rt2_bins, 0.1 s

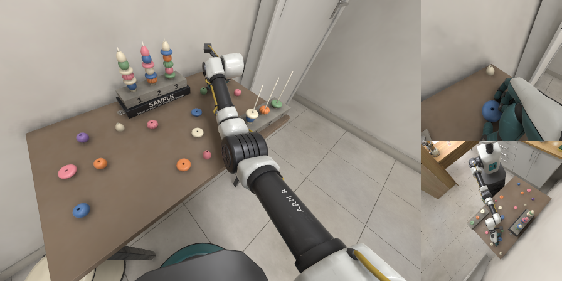R 842 -204 0, 31 41 -86, 80 -60 0, 31, tips 15 15 107, 16 79 108, 6 44 74, -10 40 66, -22 39 59. Base. Head -14 37. Camera 208 -24 409, 59 -19 -79, -24 -97 6

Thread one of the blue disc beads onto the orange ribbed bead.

0 128 128 128 128 128 128 191 128 130 128 128 126 128 128 128 128 128 128 128 128 128 128 128 128 128 128 128
